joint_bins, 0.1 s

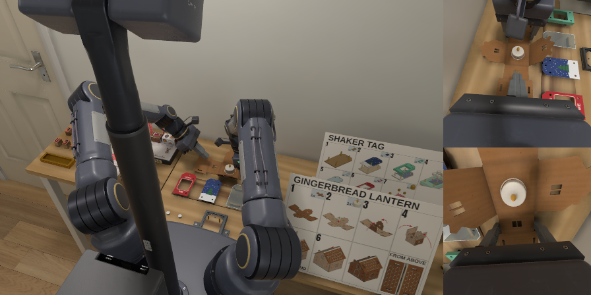R joints -25 80 -15 62 -19 52 121, 573 -42 14, 1 -21 -98, 100 5 0, 73. L joints 28 66 27 76 -4 44 -100, 564 124 63, 4 -67 -74, -100 -6 0, 0. Torso joints 572. Base. Camera -309 -215 974, 70 22 -68, 30 -95 0

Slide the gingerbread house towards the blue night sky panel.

128 128 128 128 128 128 128 203 128 128 128 128 128 128 128 0 128 128 128 128
